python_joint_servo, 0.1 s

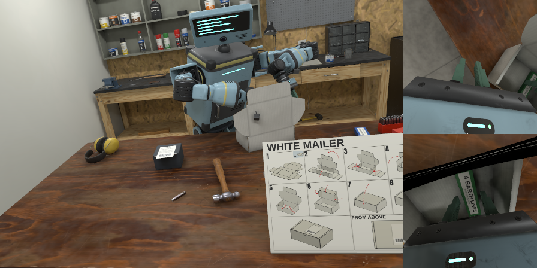R joints 119 37 -108 104 -86 75 -95, 477 -170 36, -1 1 -100, -33 -94 0, 48. L joints 119 34 -95 124 -117 88 -84, 484 114 130, 53 4 -85, 8 -100 0, 22. Torso joints 452. Base. Camera 1516 -1074 633, -80 47 -37, 55 82 -15
right.servo_j([2.080, 0.648, -1.890, 1.822, -1.506, 1.317, -1.656])
right.gripper.move(0.048)
left.servo_j([2.082, 0.590, -1.665, 2.158, -2.043, 1.539, -1.472])
left.gripper.move(0.022)
torso.move(0.452)
base.move(0.000, 0.000, 0.000)

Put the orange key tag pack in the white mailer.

right.servo_j([2.180, 0.665, -1.843, 1.838, -1.407, 1.406, -1.670])
left.servo_j([2.084, 0.590, -1.664, 2.160, -2.042, 1.541, -1.471])
